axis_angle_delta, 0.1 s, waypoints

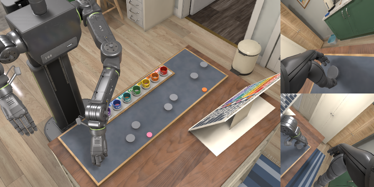R 472 -319 310, 0 0 -100, 100 0 0, 81, tips 13 -10 103, 18 89 104, 3 90 105, -11 90 102, -24 88 86. L 616 -171 50, 0 0 -100, -75 66 0, 49, tips 13 -8 105, 20 -70 105, 5 -70 105, -8 -33 55, -18 -33 50. Camera 1142 -370 1106, -48 40 -78, 67 74 -3

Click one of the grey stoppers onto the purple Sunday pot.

right position: 0.0 0.0 0.0
left position: 0.0 0.0 -1.4; rotation: -0.03 -0.45 0.89 0.2; gripper: 4.0; thumb: 0.0 -0.4 0.0; index: 0.0 0.5 0.0; middle: 0.0 0.5 0.0; ring: 0.0 0.0 -0.1; little: 0.0 0.0 0.0
